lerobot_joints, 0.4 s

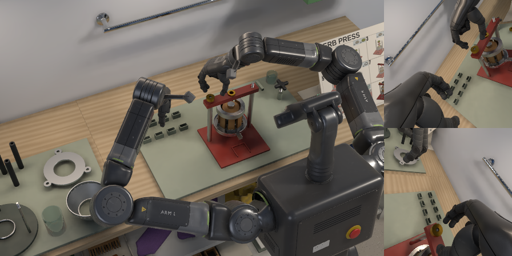R joints 114 15 -75 87 83 -78 35, 520 65 257, 0 0 -100, 77 64 0, 40, tips 15 19 124, 24 74 125, 6 74 125, -10 40 66, -22 39 60. L joints 143 66 -102 109 107 -75 16, 457 264 284, 0 0 -100, -87 49 0, 40, tips 15 -20 125, 23 -75 125, 6 -74 125, -10 -40 66, -21 -39 60. Torso joints 189. Base. Camera -571 635 1434, 61 -28 -74, -42 -91 -1
{"right_j1.pos": 114.1, "right_j2.pos": 15.0, "right_j3.pos": -75.3, "right_j4.pos": 87.2, "right_j5.pos": 83.1, "right_j6.pos": -78.3, "right_j7.pos": 35.3, "right_grip.pos": 42, "right_thumb_x.pos": 14.5, "right_thumb_y.pos": 18.9, "right_thumb_z.pos": 124.4, "right_index_x.pos": 23.6, "right_index_y.pos": 74.0, "right_index_z.pos": 125.5, "right_middle_x.pos": 6.1, "right_middle_y.pos": 74.3, "right_middle_z.pos": 125.4, "right_ring_x.pos": -9.9, "right_ring_y.pos": 40.1, "right_ring_z.pos": 66.0, "right_little_x.pos": -21.5, "right_little_y.pos": 39.0, "right_little_z.pos": 59.7, "left_j1.pos": 143.3, "left_j2.pos": 65.9, "left_j3.pos": -102.1, "left_j4.pos": 108.9, "left_j5.pos": 106.7, "left_j6.pos": -75.2, "left_j7.pos": 15.9, "left_grip.pos": 42, "left_thumb_x.pos": 14.6, "left_thumb_y.pos": -19.5, "left_thumb_z.pos": 124.6, "left_index_x.pos": 23.5, "left_index_y.pos": -74.5, "left_index_z.pos": 125.1, "left_middle_x.pos": 6.3, "left_middle_y.pos": -74.5, "left_middle_z.pos": 125.5, "left_ring_x.pos": -9.9, "left_ring_y.pos": -40.4, "left_ring_z.pos": 66.2, "left_little_x.pos": -21.4, "left_little_y.pos": -39.1, "left_little_z.pos": 59.6, "t1.pos": 188.9, "forward.pos": 0.0, "left.pos": 0.0, "turn_left.pos": 0.0}

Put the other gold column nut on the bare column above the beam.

{"right_j1.pos": 113.3, "right_j2.pos": 32.9, "right_j3.pos": -73.7, "right_j4.pos": 98.0, "right_j5.pos": 86.0, "right_j6.pos": -80.4, "right_j7.pos": 32.8, "right_grip.pos": 42, "right_thumb_x.pos": 14.5, "right_thumb_y.pos": 19.0, "right_thumb_z.pos": 124.4, "right_index_x.pos": 23.6, "right_index_y.pos": 74.0, "right_index_z.pos": 125.5, "right_middle_x.pos": 6.0, "right_middle_y.pos": 74.3, "right_middle_z.pos": 125.4, "right_ring_x.pos": -9.9, "right_ring_y.pos": 40.1, "right_ring_z.pos": 66.1, "right_little_x.pos": -20.9, "right_little_y.pos": 38.6, "right_little_z.pos": 59.1, "left_j1.pos": 143.1, "left_j2.pos": 66.0, "left_j3.pos": -102.2, "left_j4.pos": 109.0, "left_j5.pos": 106.6, "left_j6.pos": -75.1, "left_j7.pos": 15.8, "left_grip.pos": 42, "left_thumb_x.pos": 14.8, "left_thumb_y.pos": -19.2, "left_thumb_z.pos": 124.7, "left_index_x.pos": 23.8, "left_index_y.pos": -74.3, "left_index_z.pos": 125.6, "left_middle_x.pos": 6.3, "left_middle_y.pos": -74.6, "left_middle_z.pos": 125.6, "left_ring_x.pos": -9.9, "left_ring_y.pos": -40.4, "left_ring_z.pos": 66.2, "left_little_x.pos": -21.1, "left_little_y.pos": -39.1, "left_little_z.pos": 58.8, "t1.pos": 189.8, "forward.pos": -0.1, "left.pos": -0.1, "turn_left.pos": 0.0}
